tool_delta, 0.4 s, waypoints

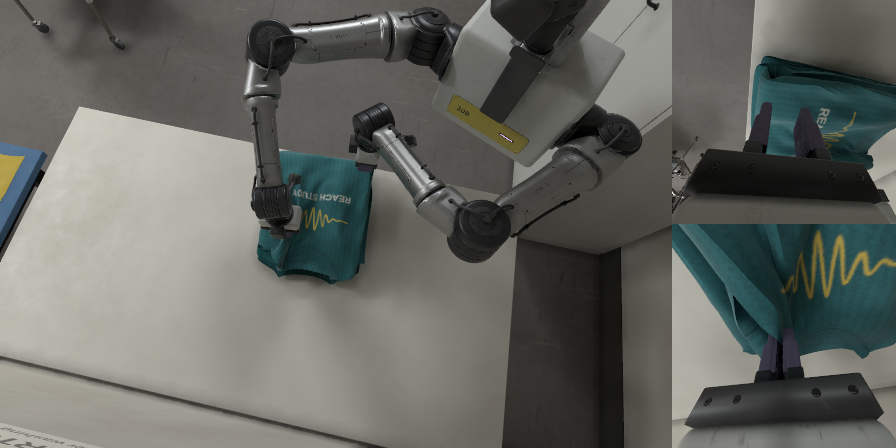R -91 1017 349, 10 100 -1, 98 -10 -15, 4. L 112 972 523, 0 100 0, -15 0 -99, 30. Base. Camera 1138, 3 94 34, 100 -3 0

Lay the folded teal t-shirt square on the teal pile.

R499494505475500500496 L500500500500500500500 B500500500
